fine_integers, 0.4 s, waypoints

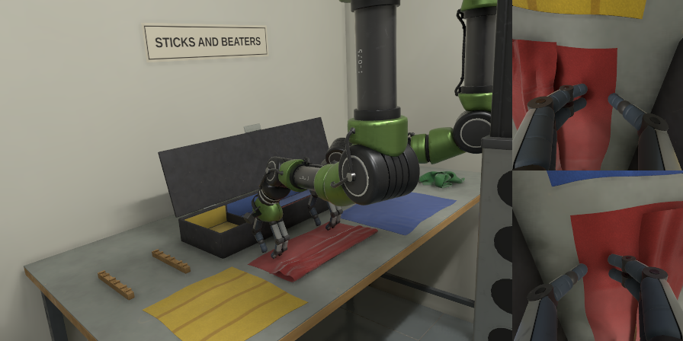R 455 -118 825, 0 0 -100, -100 0 0, 30, tips 0 -24 146, 12 23 147, -12 23 147. L 454 120 825, 0 0 -100, 100 1 0, 30, tips 0 24 146, 12 -23 147, -12 -23 147. Base. Camera -289 822 1295, 72 -65 -24, -68 -73 -8
45509,-11837,82507,22200,-22188,-49,2966,0,-2358,14571,1151,2320,14680,-1151,2317,14661,45447,11956,82471,-22133,-22293,18,2999,0,2400,14568,1151,-2307,14668,-1152,-2311,14686,0,0,0

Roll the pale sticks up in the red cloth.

45624,-11836,81557,22210,-22195,-38,2977,0,-2382,14577,1152,2261,14712,-1151,2283,14734,45467,11969,81510,-22141,-22296,4,3038,0,2371,14547,1151,-2338,14676,-1152,-2301,14692,-8,2,-1
